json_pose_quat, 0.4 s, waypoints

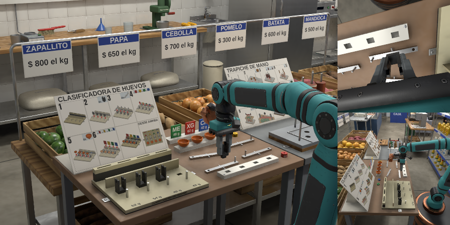R 489 -8 83, 0 -1 -100, -13 99 -1, 30. Camera -842 872 767, 85 -42 -32, -44 -90 0
{"arm": {"position": [0.489, -0.008, 0.083], "rotation": [0.001, -0.067, 0.998, -0.005], "gripper": 0.030}}

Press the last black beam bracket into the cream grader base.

{"arm": {"position": [0.499, 0.130, 0.073], "rotation": [0.002, -0.067, 0.998, 0.001], "gripper": 0.019}}
